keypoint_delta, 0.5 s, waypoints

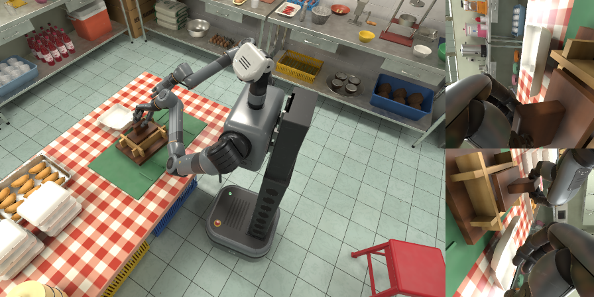R -338 980 1115, -55 73 41, -59 0 -81, 34, tips 17 22 123, 26 72 125, 6 72 125, -13 41 67. L -403 994 908, -45 71 -55, 77 -1 -64, 16, tips 17 -30 123, 25 -62 124, 6 -62 124, -14 -42 57. Base. Camera 1920, 2 80 60, 100 -2 0

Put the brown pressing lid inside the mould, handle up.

R500500500498499496503500503t500500500i500499500m500501500r500500500 L498522500488499510511499492t503472489i499517494m500514493r500501500 B500500500
